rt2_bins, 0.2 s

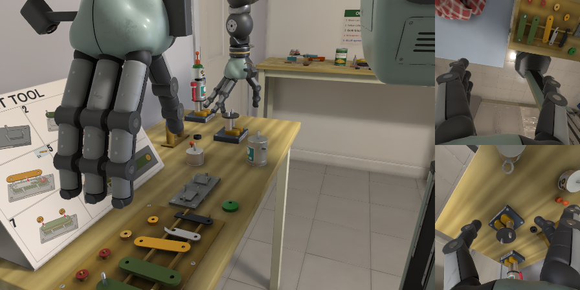R 429 -268 986, -1 -2 -100, 73 69 -2, 97, tips 0 -58 146, 23 98 133, 0 56 147, -23 103 129. L 356 432 1147, 0 0 -100, 0 -100 0, 126, tips 0 76 145, 23 -74 147, 0 -74 147, -23 -74 147. Base. Camera 202 685 1269, 28 -88 -39, -96 -30 -1

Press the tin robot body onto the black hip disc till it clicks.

0 107 157 128 129 127 125 66 128 125 128 128 128 128 128 126 128 128 128 128 128 128 128 128 128 128 0 128 128 128 128 128 128 128 128 128 128 128 128 128 128 128
